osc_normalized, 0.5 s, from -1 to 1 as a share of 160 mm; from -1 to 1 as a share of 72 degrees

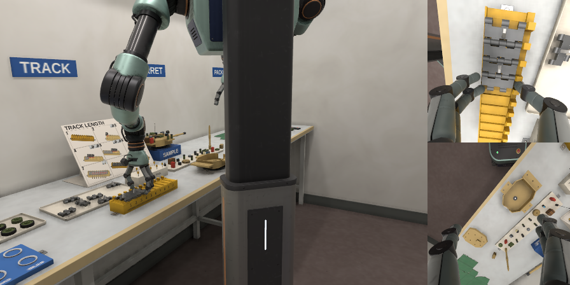R 608 -127 338, 0 0 -100, 0 100 0, 126, tips 0 -75 146, 12 74 147, -12 74 147. L 222 344 55, -4 0 -100, 64 77 -3, 54, tips 0 36 145, 12 -40 147, -12 -32 146. Base. Camera -902 309 441, 96 -22 -20, -23 -97 -3

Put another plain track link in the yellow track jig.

[0.000, 0.000, 0.000, 0.000, 0.000, 0.000, -1.00, 0.000, 0.000, 0.000, 0.000, 0.000, 0.000, 0.000, 0.000, 0.000, 0.000, 0.002, 0.037, 0.000, 0.000, 0.000, -0.05, 0.000, 0.022, 0.006, 0.000, 0.026, -0.001, 0.000, -0.002, 0.006, 0.000, 0.000, 0.000]
